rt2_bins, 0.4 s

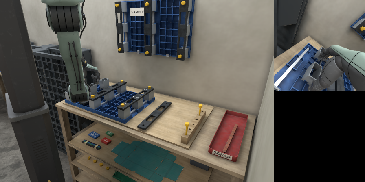R 331 523 941, 0 0 -100, 92 39 0, 103, tips 20 -5 149, 31 117 150, 8 117 150, -13 48 80. Base. Camera -136 -790 1447, 51 76 -40, 83 -56 -3

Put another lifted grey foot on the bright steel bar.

0 128 127 109 128 128 128 94 128 139 128 128 117 128 128 116 128 128 128 128 128 128 128
